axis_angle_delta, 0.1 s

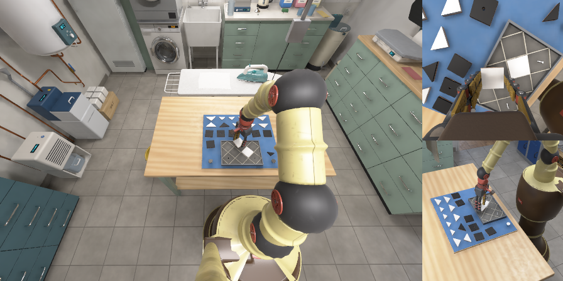R 546 2 962, 1 -1 -100, -86 -52 0, 57. Base. Camera 46 192 1806, 51 0 -86, 0 -100 0

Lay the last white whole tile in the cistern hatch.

position: -4.5 2.4 -0.6; rotation: 0.04 0.05 1.00 11.0; gripper: 5.3
base: 0.0 0.0 0.0
